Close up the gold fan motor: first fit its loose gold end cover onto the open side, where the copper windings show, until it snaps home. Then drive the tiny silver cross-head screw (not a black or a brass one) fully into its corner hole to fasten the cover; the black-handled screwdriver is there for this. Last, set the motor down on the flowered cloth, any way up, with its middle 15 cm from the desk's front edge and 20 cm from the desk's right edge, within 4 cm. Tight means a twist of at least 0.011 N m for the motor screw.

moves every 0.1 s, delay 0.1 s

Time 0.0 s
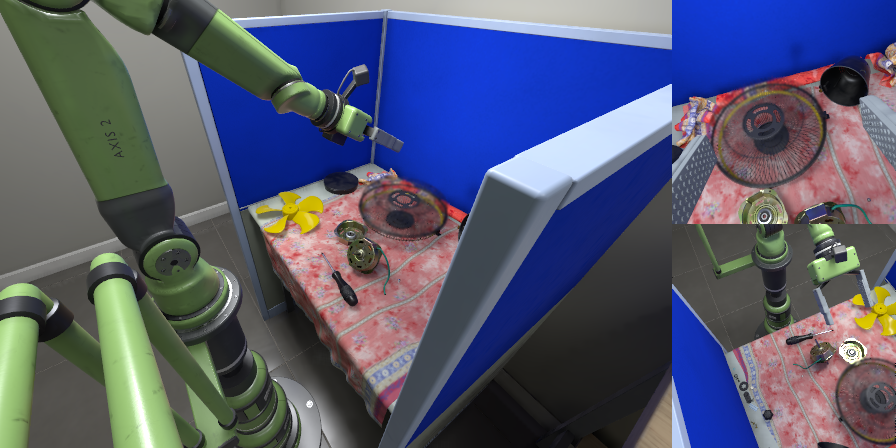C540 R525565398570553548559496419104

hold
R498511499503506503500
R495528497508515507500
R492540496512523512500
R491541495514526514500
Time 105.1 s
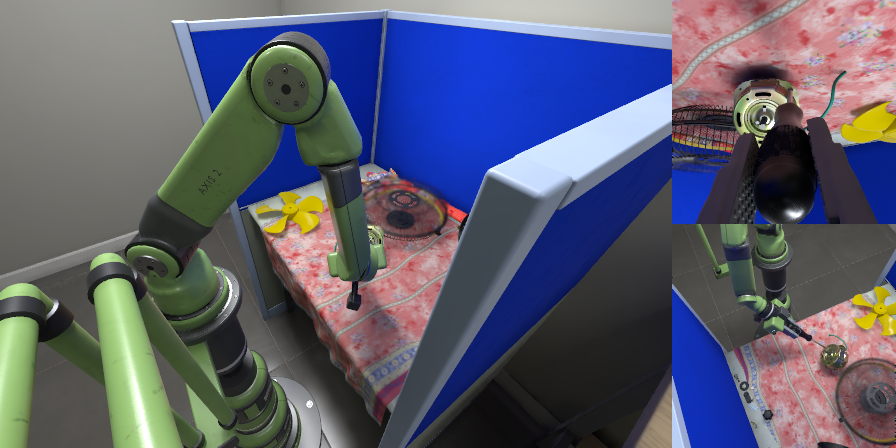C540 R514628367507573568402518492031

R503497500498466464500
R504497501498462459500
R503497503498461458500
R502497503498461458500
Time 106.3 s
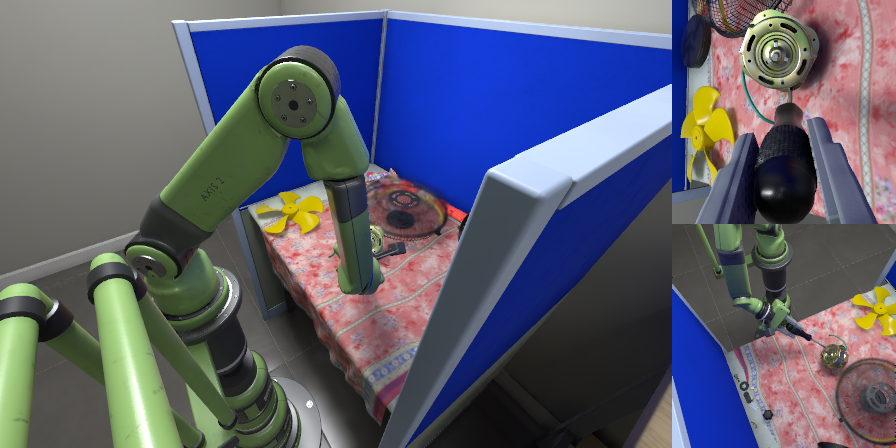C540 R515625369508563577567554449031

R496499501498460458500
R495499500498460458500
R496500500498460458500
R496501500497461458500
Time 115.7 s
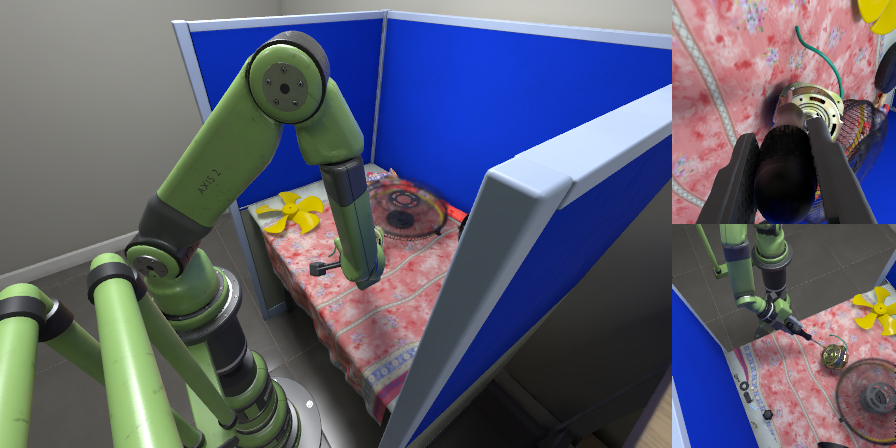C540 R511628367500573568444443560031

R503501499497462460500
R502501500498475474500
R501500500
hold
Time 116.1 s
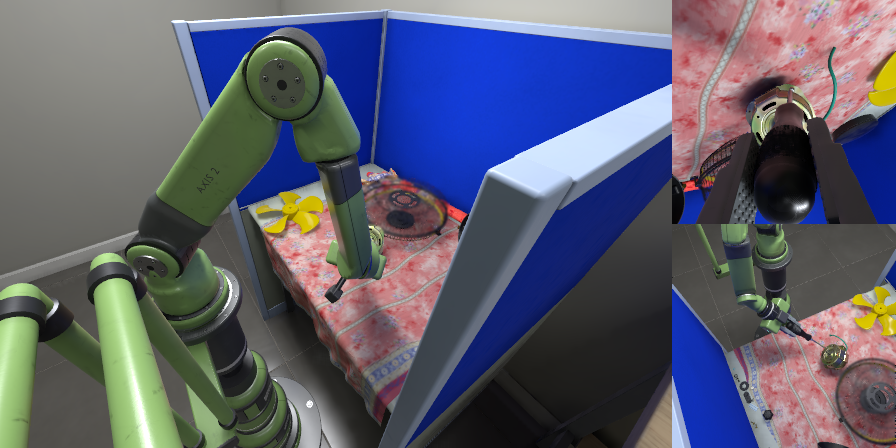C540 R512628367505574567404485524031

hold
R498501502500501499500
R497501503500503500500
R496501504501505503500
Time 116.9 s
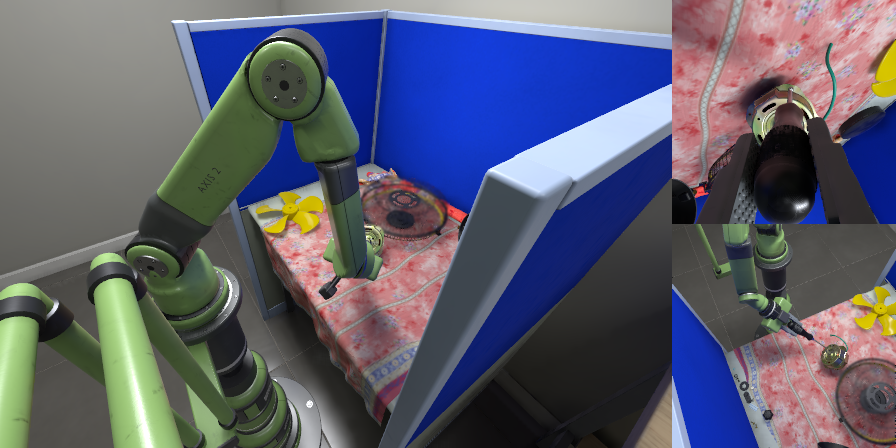C540 R511629368505573568411473536031

R498499503503533536500
R498499503503537539500
R498499503503538540500
R499499503503538540500
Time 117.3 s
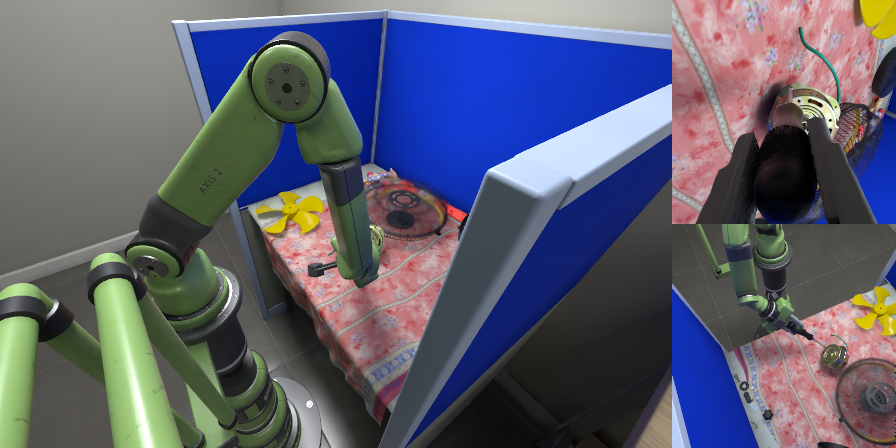C540 R510628369501572569456438565031

R499498503503537540500
R500498503503537540500
R501498503503537540500
R502498503503538540500
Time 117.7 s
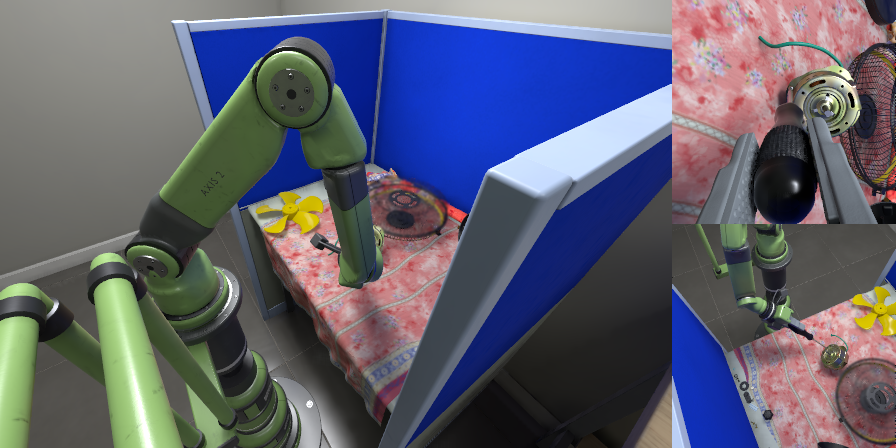C540 R510627370498569573528430566031

R502498503503538540500
R503499503503538541500
R503499502504538541500
R503500502504538540500
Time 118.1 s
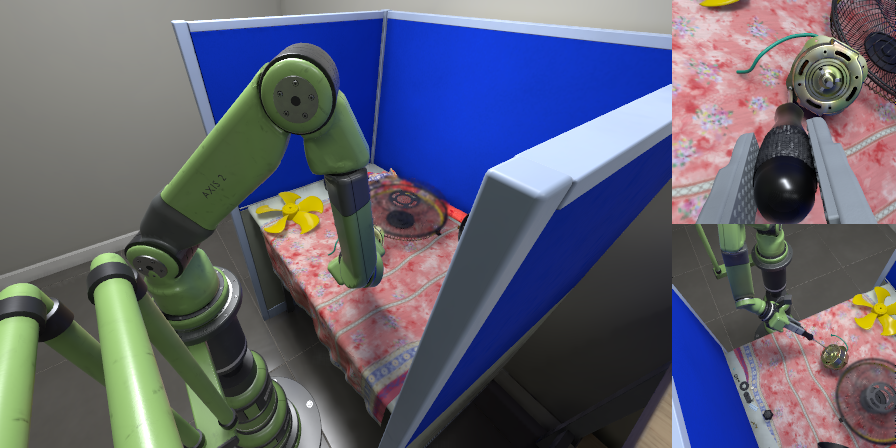C540 R511626371500565576585460534031

R503500501503538540500
R504501501503537540500
R505501500503537541500
R504501499503537540500
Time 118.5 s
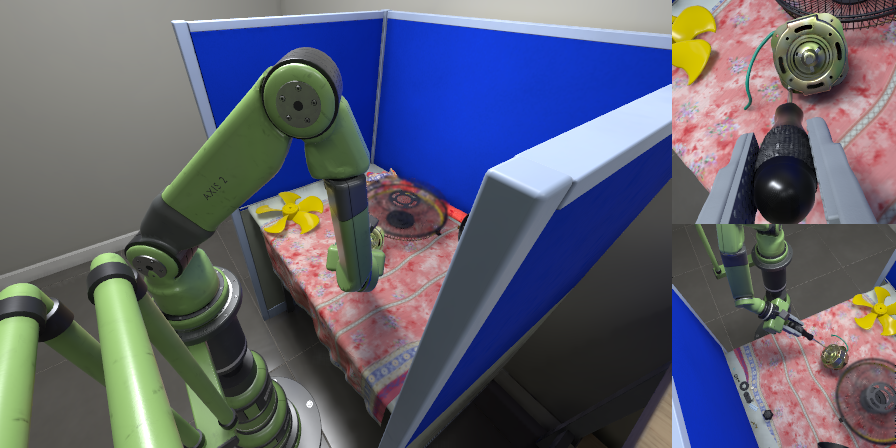C540 R512626371505562578598512484031

R504502499503538540500
R503502498503538540500
R503502498504538540500
R502502498504537539500
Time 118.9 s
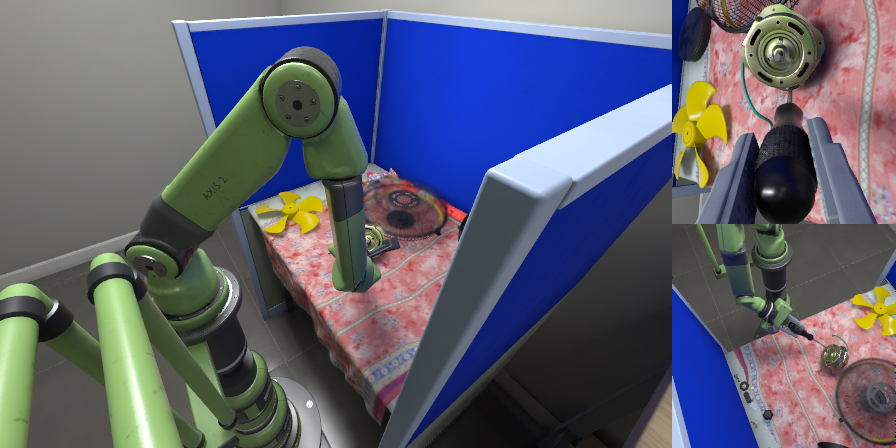C540 R514626370510563577559558444031

R501502498504537539500
R501503498504537540500
R500503497504538540500
R500503497504538540500
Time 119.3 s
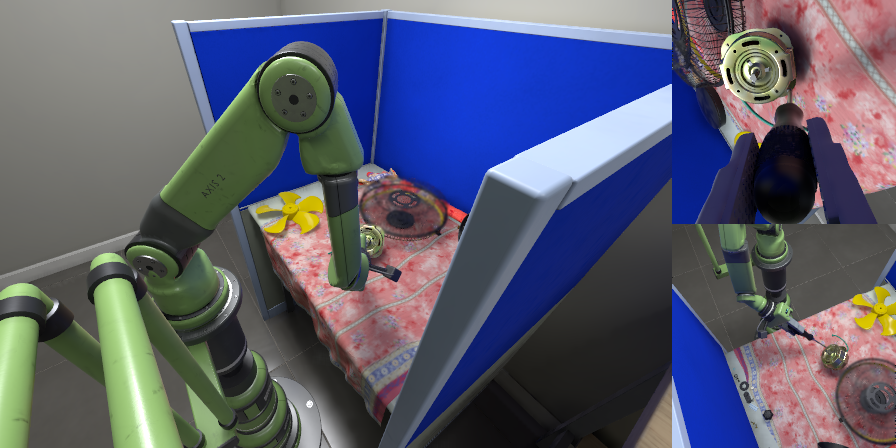C540 R514628369513566574489575435031

R499502498503538540500
R499502498503537540500
R498502498503538540500
R497502498504538540500
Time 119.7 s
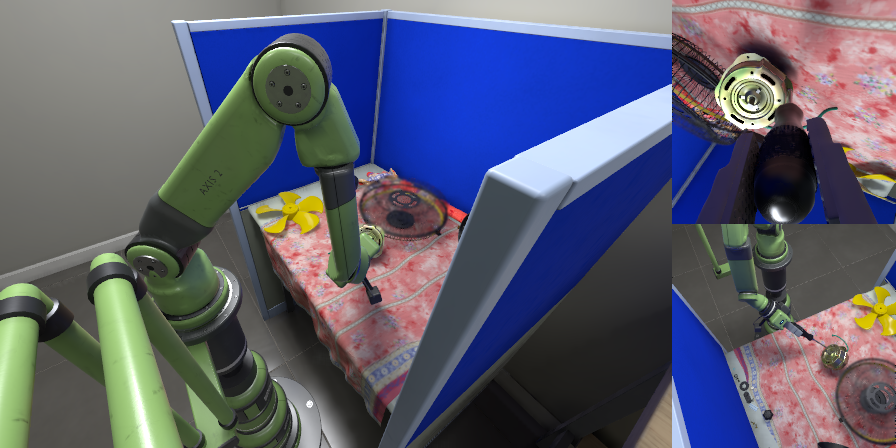C540 R513629368512571570425552460031

R497501499503536537500
R498501500502524524500
hold
hold
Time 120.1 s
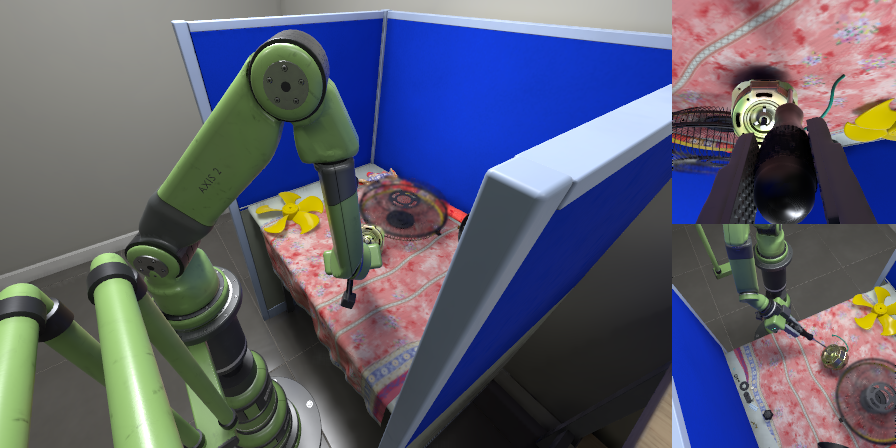C540 R512629368509573568401516496031

R501500500500501500500
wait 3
R500497497
R498493494499499497500
R494493496498492486500
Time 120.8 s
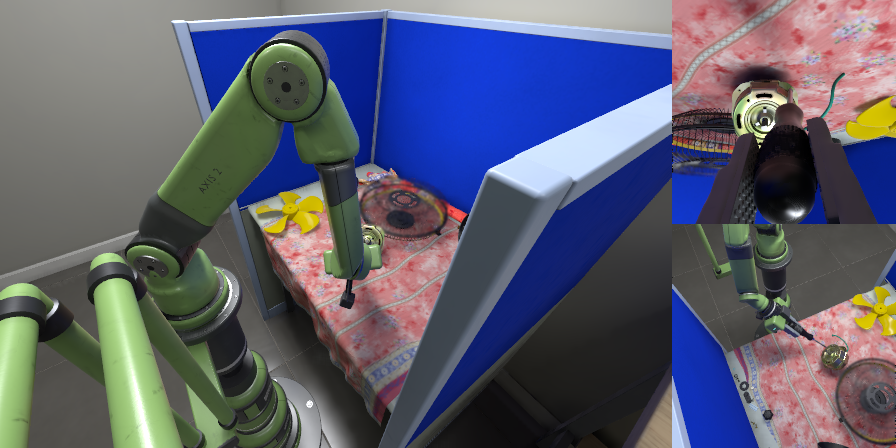C540 R512629368509573568401515497031

R491496502496485474500
R492498505495476464500
R497498504493467459500
R502498502492459456500
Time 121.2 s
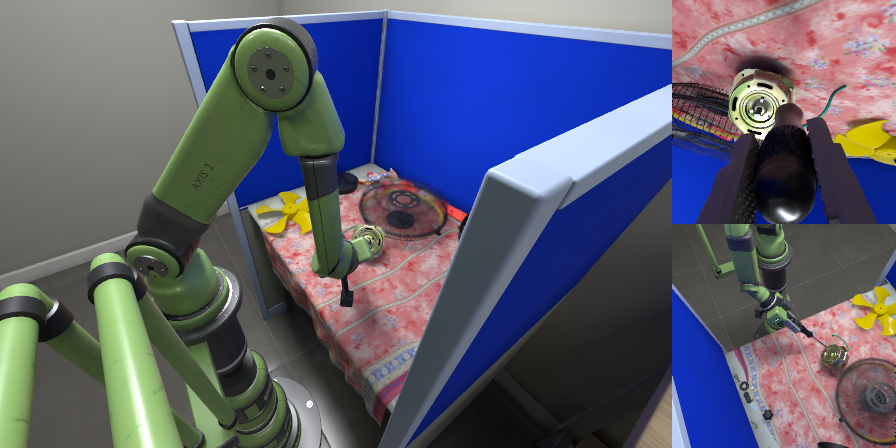C540 R510627368519572567412542480031

R503498502491457456500
R502497502491457456500
R501497502490457455500
R500497502491457455500
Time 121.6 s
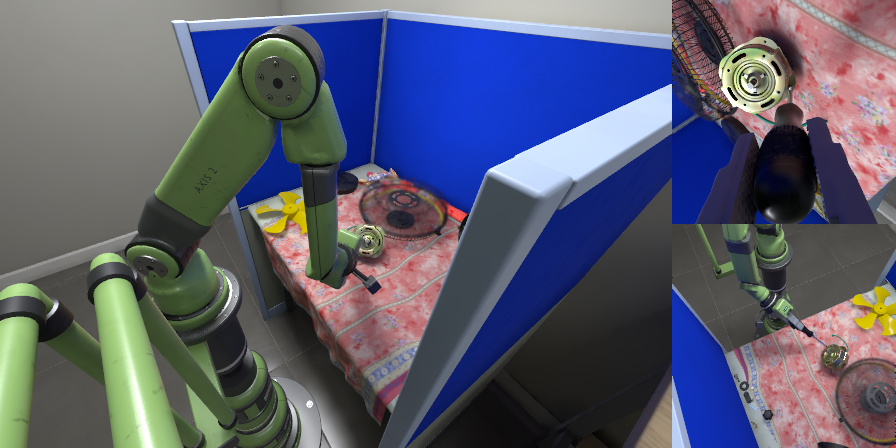C540 R510626369521567571472574439031

R499497503491457455500
R498497503491457455500
R498498502491458455500
R497499502491458455500
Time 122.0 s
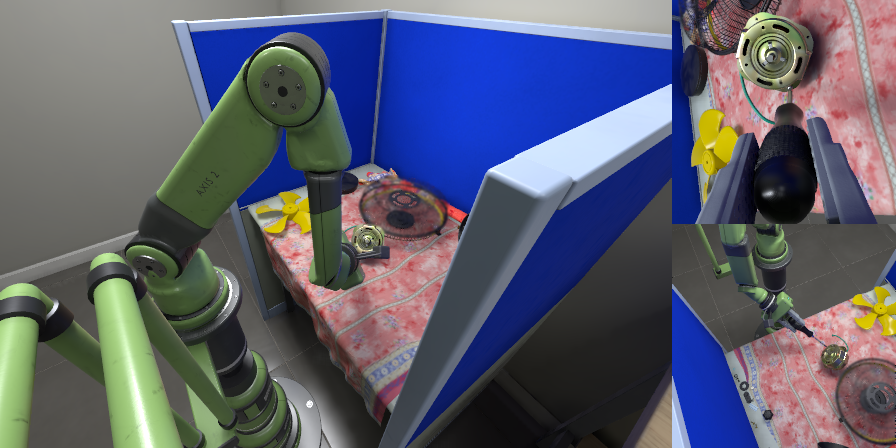C540 R510625370519563575553558438031

R496500503491457455500
R497501502493466465500
R499501501496481481500
hold
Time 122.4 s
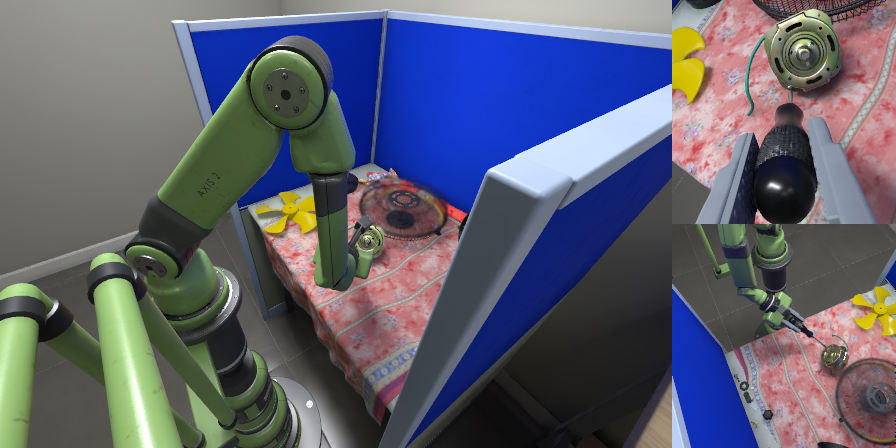C540 R509625371513563577597508477031

hold
hold
R498500500497487486500
R496500500495474472500
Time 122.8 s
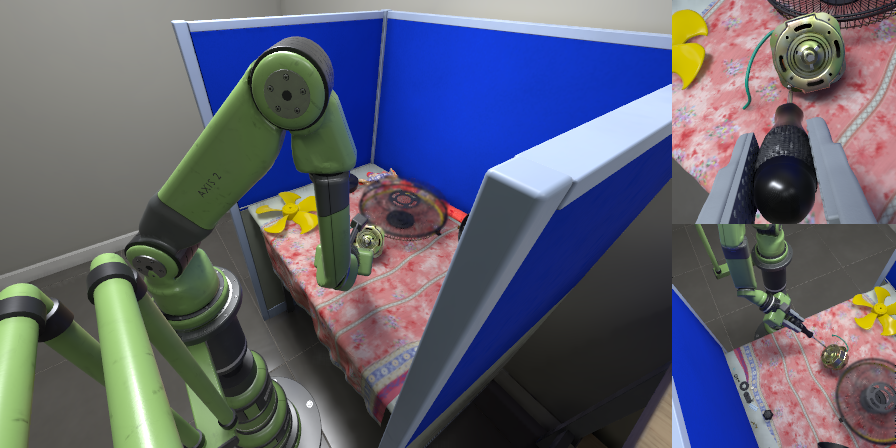C540 R509625371512563577598502483031

R496500499493466464500
R496501499493465463500
R497501498492464463500
R497502498492465463500
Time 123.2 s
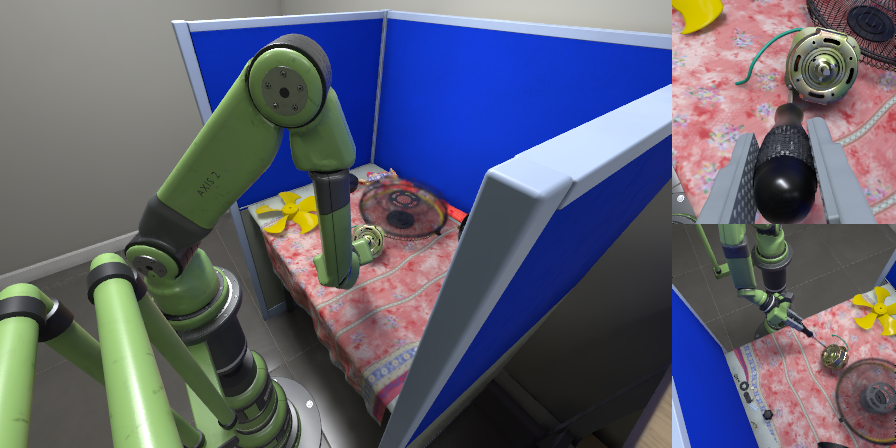C540 R507625370509564576590462522031

R497502498492465463500
R497503498493465464500
R498502497492465464500
R500502496492465463500
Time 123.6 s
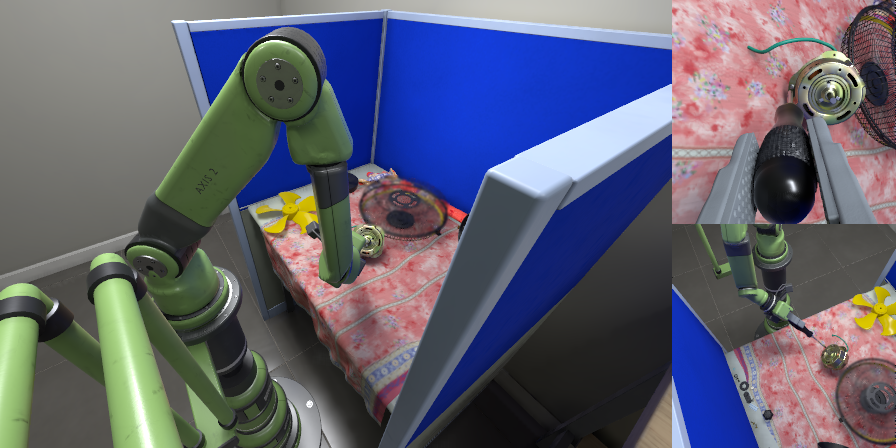C540 R506626370506568573542432560031

R500502496492465463500
R501503497493464463500
R501502497493464463500
R501502497492464463500
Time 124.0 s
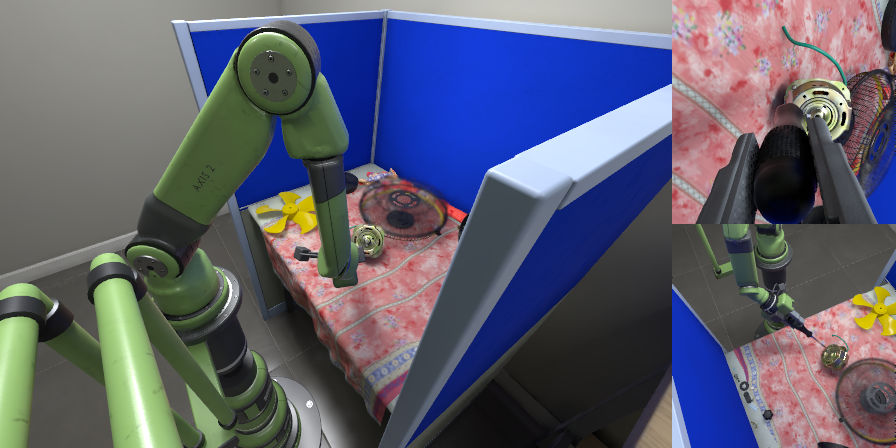C540 R506627368508572569475435571031

R502501497492465463500
R502501498493467465500
R502501499496478477500
R501500499498490490500
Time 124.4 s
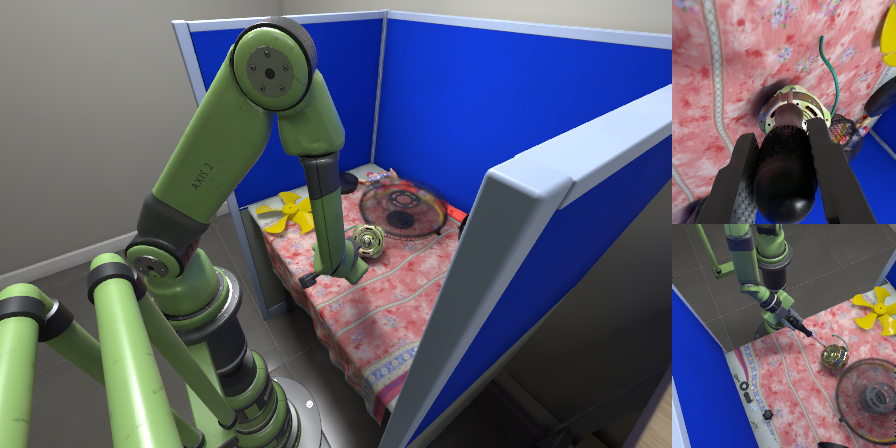C540 R507628367512574566420468550031

R500500500
hold
hold
R500499502500500500500
R500498504499500500500
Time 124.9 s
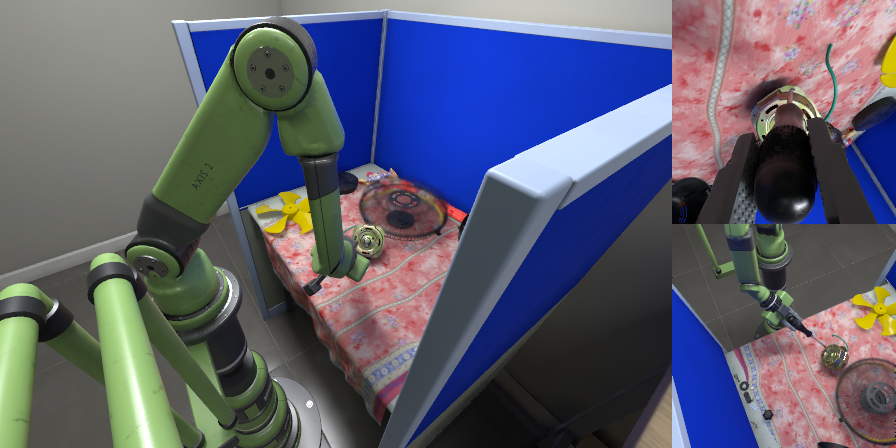C540 R507628367513574566413476543031

R501499505
R501501504
hold
hold
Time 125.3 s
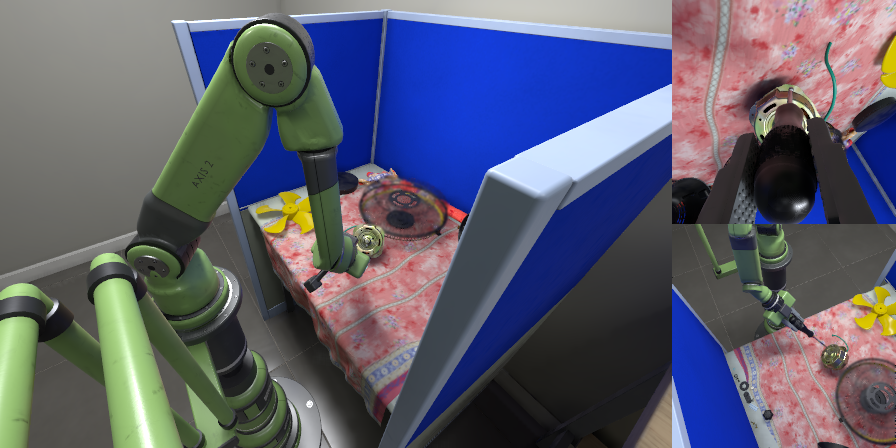C540 R507628369513575565413477544031

R500500500
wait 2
R499501501
R499502502500501501500
R499502503501504503500
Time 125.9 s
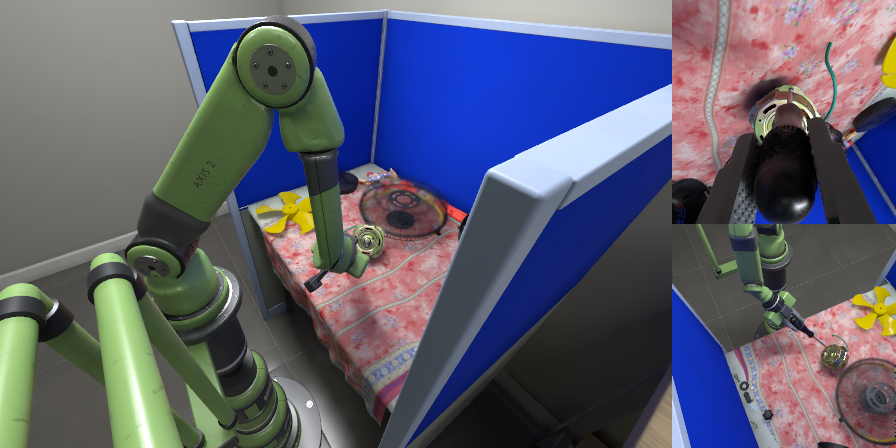C540 R507628369513575565413476544031

R499501502502507507500
R499501502503514514500
R500500501504520521500
R499499501506527529500
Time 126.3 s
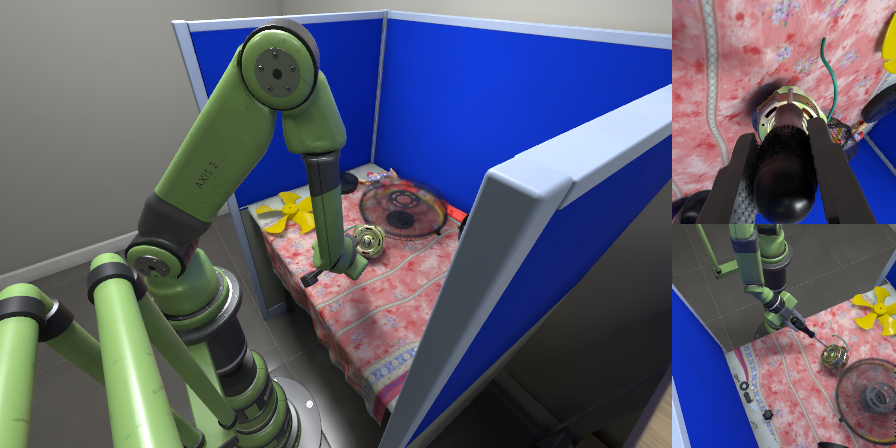C540 R507629370512574566424464554031

R499499501507533535500
R499499502507537539500
R499498502507538540500
R500498502507538540500
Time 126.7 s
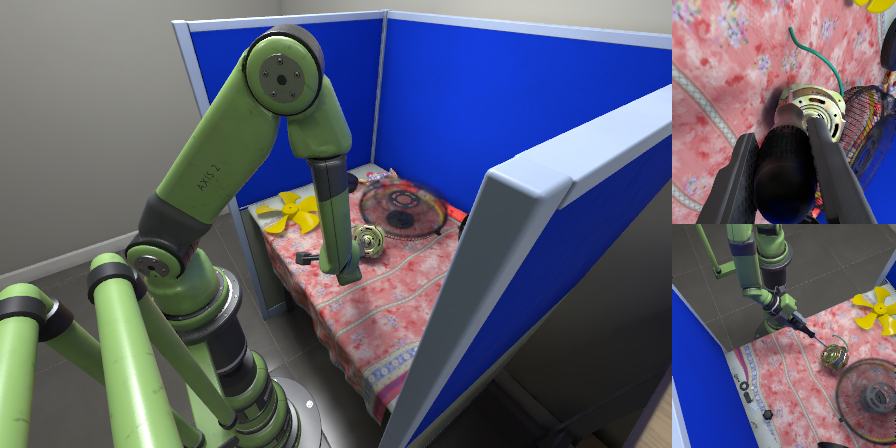C540 R507628371506572569477434571031

R501499502507538539500
R502499502507538539500
R502499502507538540500
R502499502507538540500
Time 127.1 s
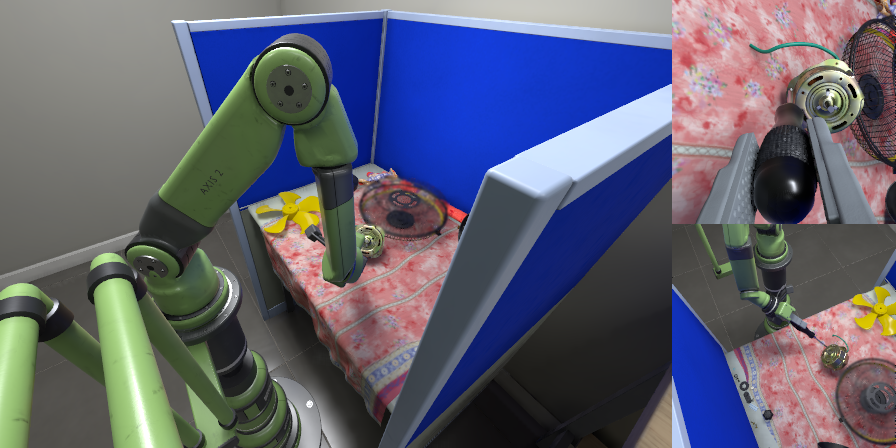C540 R507627372506567574548433557031

R503499501507538540500
R503499501507538540500
R504499501507537540500
R504499500507537540500
